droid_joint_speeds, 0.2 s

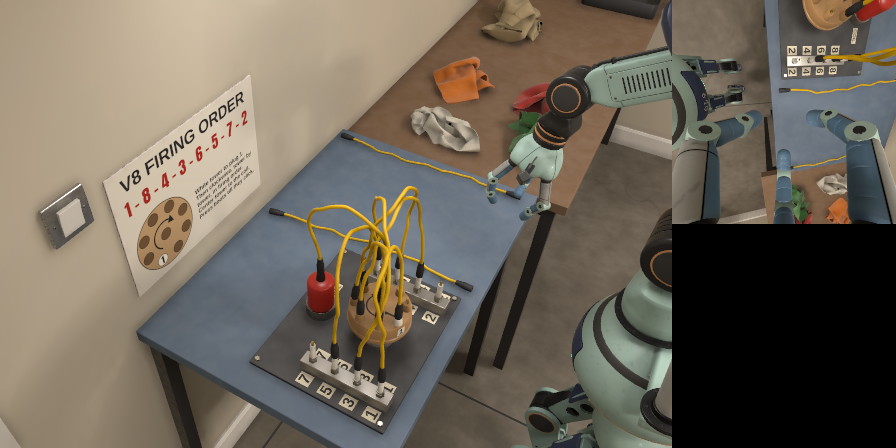R joints 5 -21 137 9 47 21, 282 0 1110, 19 8 -98, 85 -52 12, 57, tips 0 -36 146, 32 18 146, -32 18 146. Torso joints 292. Base. Camera 113 960 1904, 37 -63 -69, -86 -52 1

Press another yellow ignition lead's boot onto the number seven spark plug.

[0.85, 0.40, -0.37, 0.22, 0.31, 0.21, 0.60, 0.000, 0.000, 0.000, 0.000, 0.000, 0.000, 0.000, 0.000, 0.000, 0.000, 0.000, 0.000, 0.00]
